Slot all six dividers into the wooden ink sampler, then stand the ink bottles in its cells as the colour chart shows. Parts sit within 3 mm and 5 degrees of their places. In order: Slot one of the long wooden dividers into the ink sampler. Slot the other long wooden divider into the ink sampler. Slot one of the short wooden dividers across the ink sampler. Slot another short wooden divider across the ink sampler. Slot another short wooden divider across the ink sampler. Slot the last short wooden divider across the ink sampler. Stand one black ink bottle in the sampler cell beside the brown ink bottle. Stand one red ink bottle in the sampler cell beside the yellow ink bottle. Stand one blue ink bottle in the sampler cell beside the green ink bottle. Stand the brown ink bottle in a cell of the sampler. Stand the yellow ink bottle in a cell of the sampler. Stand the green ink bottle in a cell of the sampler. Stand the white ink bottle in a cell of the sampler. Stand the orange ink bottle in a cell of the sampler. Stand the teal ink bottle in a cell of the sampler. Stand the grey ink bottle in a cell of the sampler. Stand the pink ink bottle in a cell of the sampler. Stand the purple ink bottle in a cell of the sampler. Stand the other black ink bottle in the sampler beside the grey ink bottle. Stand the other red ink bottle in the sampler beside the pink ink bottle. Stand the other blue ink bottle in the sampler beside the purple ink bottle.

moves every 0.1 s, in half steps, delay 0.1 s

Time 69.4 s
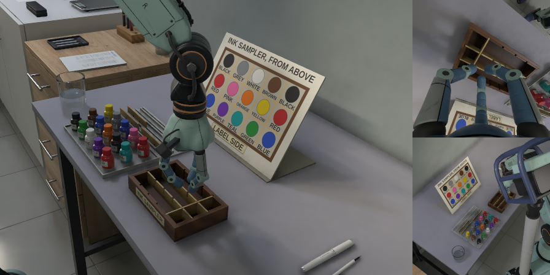C530 R495621426500600498446502584017t500482646i514508646m486508646e434498422

R464492592499536503500t500501500
R462498599499542503500
R462500599498546501500
R462500597498548501500
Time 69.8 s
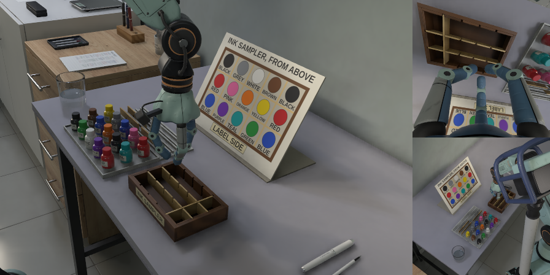C530 R487619446498600497473502596017t500483647i514508647m486508647e430494432

R463500597498550501500
R463500597499554503500
R462502599499556503500
R462502599498554501500
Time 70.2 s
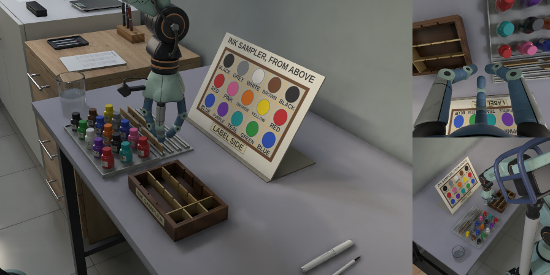C530 R478619468496600496512505599017t500483647i514508647m486508647e427494443

R462500599498554501500
R462500597498554501500
R463500597497550499500
R460500598497548499500
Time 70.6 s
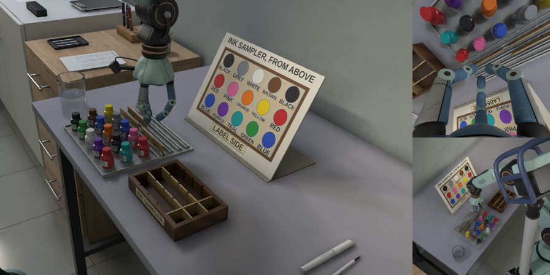C530 R469619490494600495550507586017t500483647i514508647m486508647e424496455

R462500597498546501500
R463504597498542501500
R469516582499534498500
R474530567500528500500
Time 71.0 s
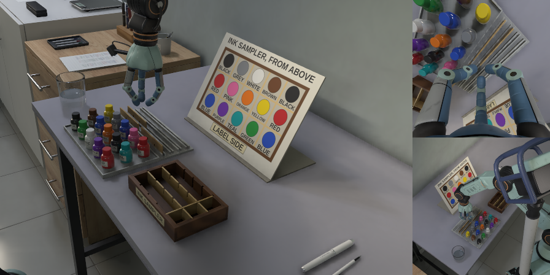C530 R461620511493600494575509565017t500483647i514508647m486508647e420500466

R486536542500518500500
R495532517
R499518503
hold
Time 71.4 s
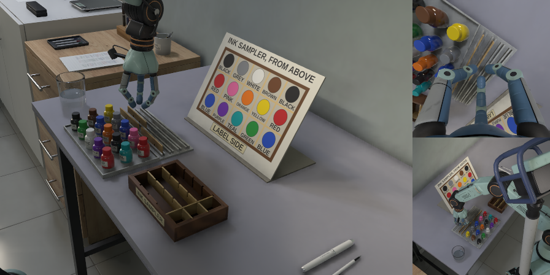C530 R458627518493600494582509557017t500483647i514508647m486508647e420506473

hold
hold
hold
R498510501
R497522499
